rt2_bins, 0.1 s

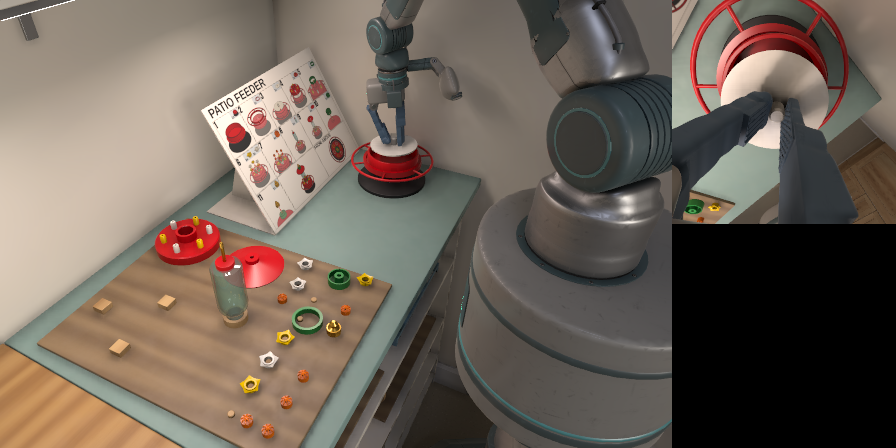R 464 -367 118, -11 -4 -99, -89 -44 12, 14. Base. Camera 64 645 694, 39 -69 -61, -88 -48 -1

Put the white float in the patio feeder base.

0 128 128 128 128 128 128 231 128 128 128
